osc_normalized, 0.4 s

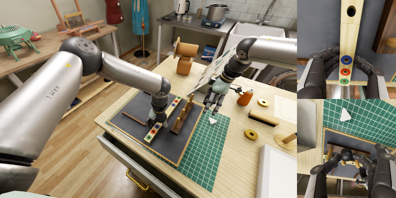R 642 -234 175, 1 21 -98, -100 4 0, 25, tips 0 -22 144, 23 78 145, 0 21 146, -23 79 145. L 531 17 37, -1 0 -100, -45 -89 0, 29, tips 0 24 144, 23 -22 147, 0 -22 146, -23 -23 146. Base. Head 8 46. Camera 137 10 672, 68 10 -72, 14 -99 0

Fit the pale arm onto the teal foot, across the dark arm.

[0.000, 0.000, 0.000, 0.000, 0.000, 0.000, 0.84, 0.000, 0.000, 0.000, 0.000, 0.000, 0.000, 0.000, 0.000, 0.000, 0.000, 0.000, 0.000, 0.002, 0.000, -0.001, 0.000, 0.000, 0.000, 0.51, 0.000, 0.173, 0.071, 0.000, -0.107, 0.031, 0.000, -0.100, 0.031, 0.000, -0.107, 0.031, 0.000, 0.000, 0.000, 0.000, 0.000]
